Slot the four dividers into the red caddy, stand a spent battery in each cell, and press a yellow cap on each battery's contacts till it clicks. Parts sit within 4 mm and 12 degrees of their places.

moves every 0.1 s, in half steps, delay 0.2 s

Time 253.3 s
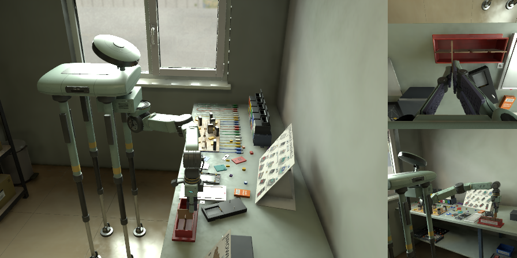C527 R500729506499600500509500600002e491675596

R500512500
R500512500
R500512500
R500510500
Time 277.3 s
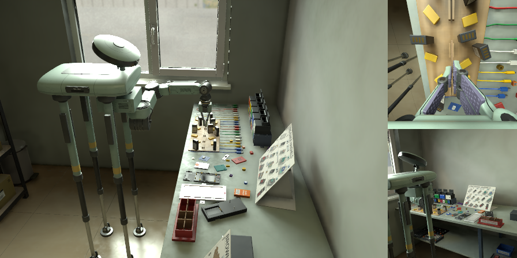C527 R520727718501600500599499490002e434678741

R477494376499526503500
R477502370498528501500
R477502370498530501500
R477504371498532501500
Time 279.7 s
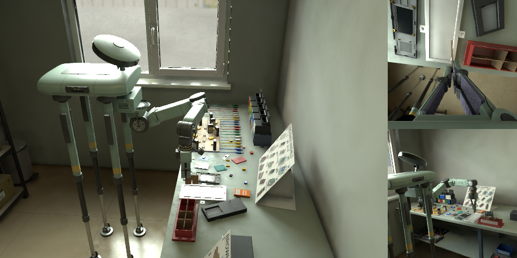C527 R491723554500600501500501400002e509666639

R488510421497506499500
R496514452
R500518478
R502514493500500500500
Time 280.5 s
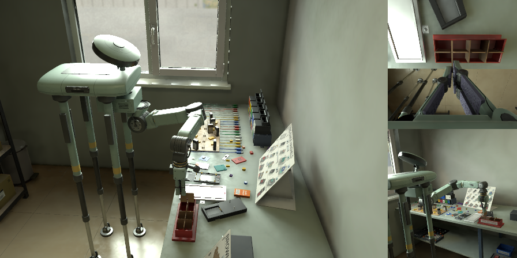C527 R487726532500600500492500400002e505669621

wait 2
R500502500
R498506501
R499510503499502498500
R499512503
R498512501
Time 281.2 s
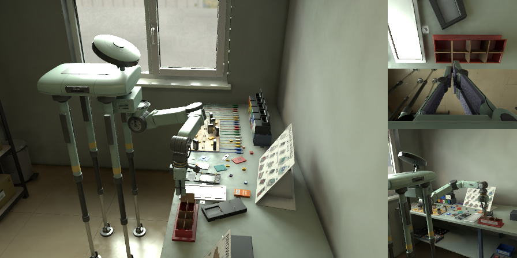C527 R487727532500600500492500400002e505669621

R499510498
R500510500
R500510500
R500510500
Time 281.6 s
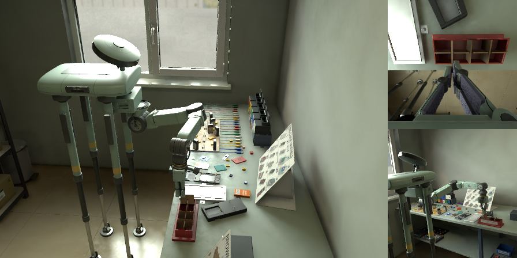C527 R487730532501600500491500400002e505670621

R500512500
R500512500
R500512500
R500512500
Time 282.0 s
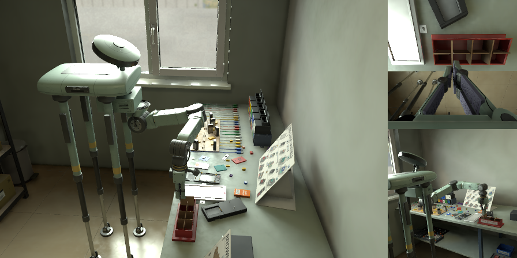C527 R487732533501600500491500400002e505671621

R500512500
R502510499
R502510499
R502512499
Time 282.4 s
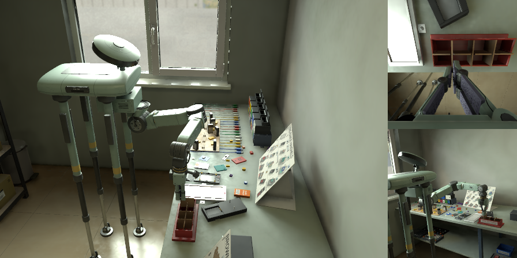C527 R487734532501600500491500400002e506672621

R501512502
R501512502
R502512499
R502512499
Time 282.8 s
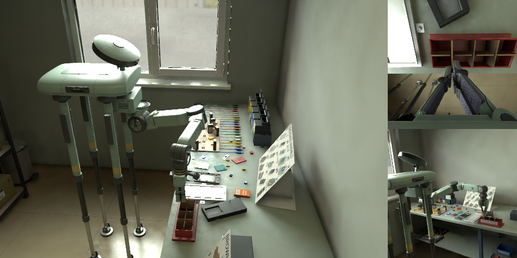C527 R487737533501600500491500400002e506673621

R502516499
R502514499
R501512502e504514499
R501512502e504516500
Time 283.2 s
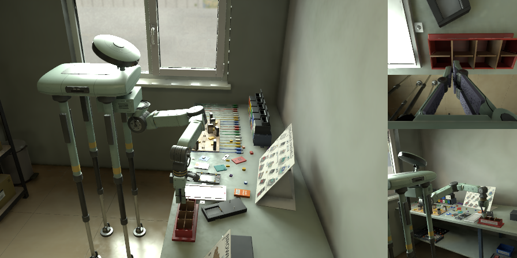C527 R487739532500600500491500400002e506675621

R502512499e502508499
R502512499
R502512499
R502512499
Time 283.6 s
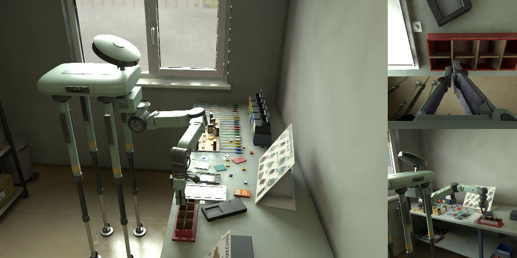C527 R487741533500600500491500400002e507677621

R502512499
R502512499
R502514499
hold
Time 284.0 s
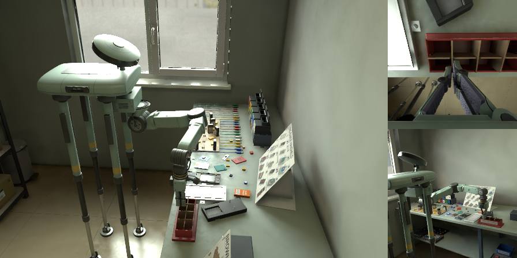C527 R487743532500600500491500400002e507677621

hold
R500506500
R501500502
R500498500
R500498500500500500510
R502498499500500500506
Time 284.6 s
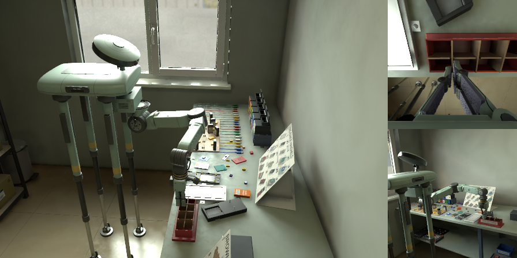C527 R487743533500600500491500400002e507677621

hold
R500500500
hold
hold
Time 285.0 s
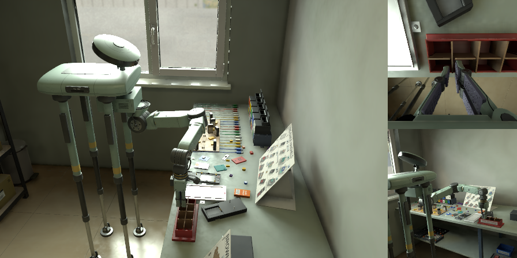C527 R488742533500600500491500400012e507677621

hold
R500480500
R500458504
R505438528500504500500
R510434558500508500519
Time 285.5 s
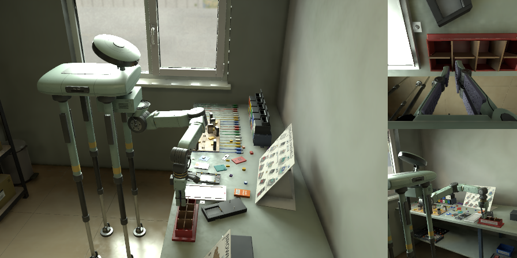C527 R488738533500600500491500400012e507675621

R520454593500512500500
R524480620501516502500
R525496630503516501500
R525500634503518501500e510506634
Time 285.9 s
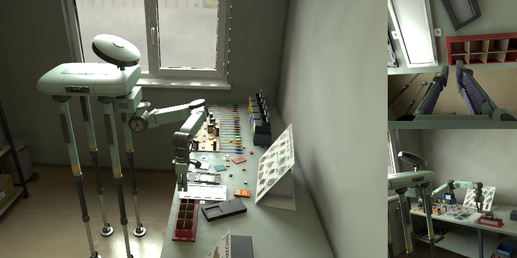C527 R491728551501600499483499402024e510669640

R522500633503520501500e502514635
R525500634503520501500e491518637
R525500634501522502500
R525500634501522502500
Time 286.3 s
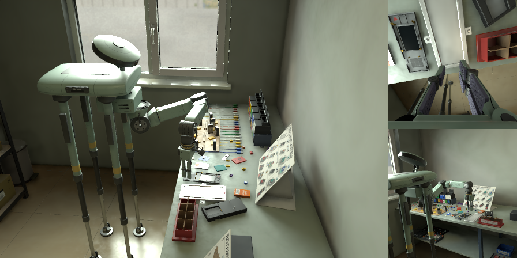C527 R496728579501600499469500405031e510671669

R524500632503522501500
R524500632503524501500
R524500632503526501500e437540624
R524500632502524499500e424536618
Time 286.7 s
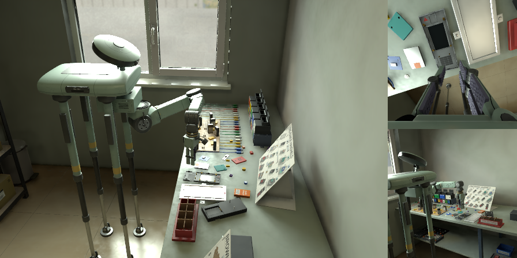C527 R501728607500600499454499411031e501676698

R525500634502526499500e405508613
R526500636503526501500e394496602
R524500632503526501500e390490586
R527500633500526500500e390506576
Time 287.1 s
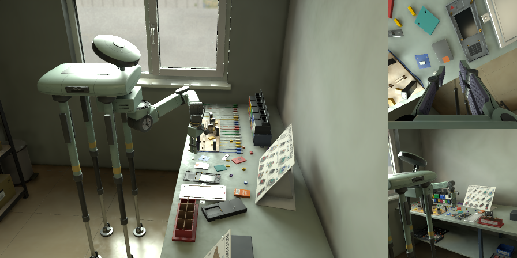C527 R507728639500600500436500423031e481680722

R524498632500526500500e390496560
R525500634502526499500e398498547
R525498630502524499500e407498537
R525500630502524499500e415488525
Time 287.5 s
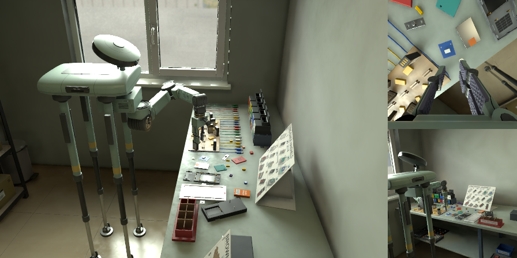C527 R511727664500600499424500435031e457681736

R525500634502526499500e426494519
R524498632502526499500e441506515
R525500630502524499500e449488507
R525500630502522499500e463490504
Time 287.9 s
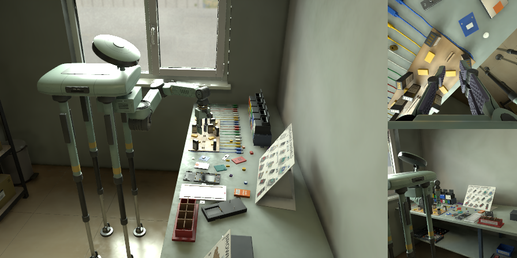C527 R516727693500600499413500450031e441681741

R525498630502522499500e474502504
R527500633502522499500e486510503
R527500633502522499500e499512503
R526500632502520499500
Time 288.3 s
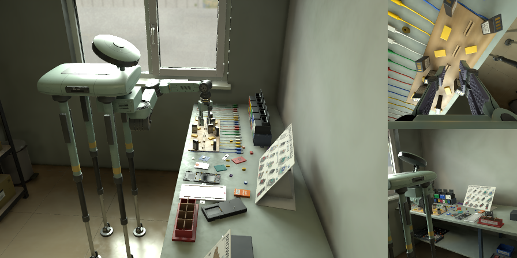C527 R521727721500600499406500465031e435680741

R526500627502518499500
R527500629502518499500
R527500633502518499500
R527500633502516499500
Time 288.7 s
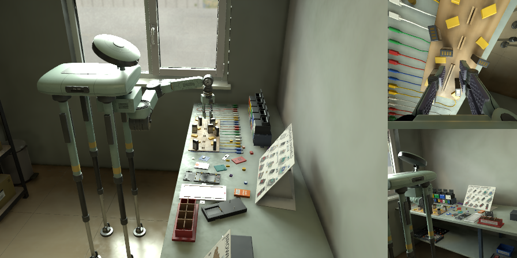C527 R526726749500600499402499479031e438682741

R528500625504512499500
R527504618504508499500
R522514599
R518524573
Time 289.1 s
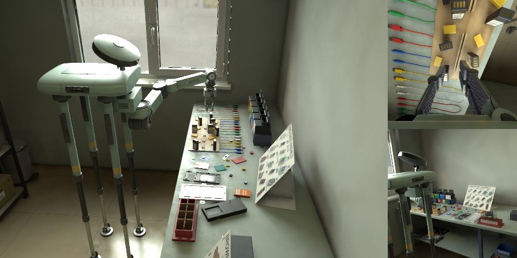C527 R531726776500600499401500488031e452682738

R512528542
R508526516
R505516502
hold
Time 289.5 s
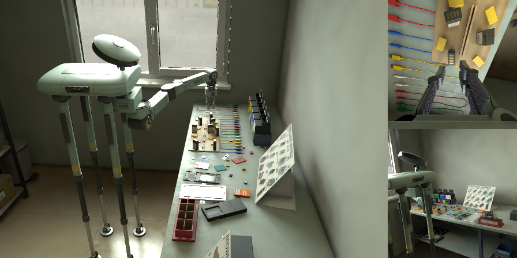C527 R533732787500600499401500489031e461684735

hold
hold
hold
R502506488
R505514479
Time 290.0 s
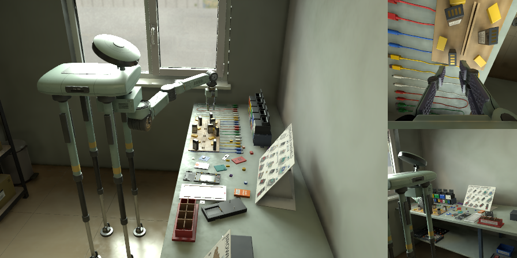C527 R533732787500600500401500489031e460684735

R505526479
R501536487
R500532494
R501520497
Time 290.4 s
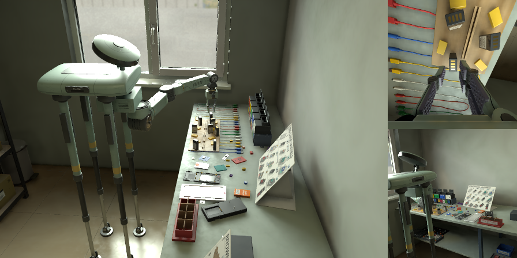C527 R534736783500600500401500489031e457687737

R500508500
R500504500
hold
R500500500500500500485
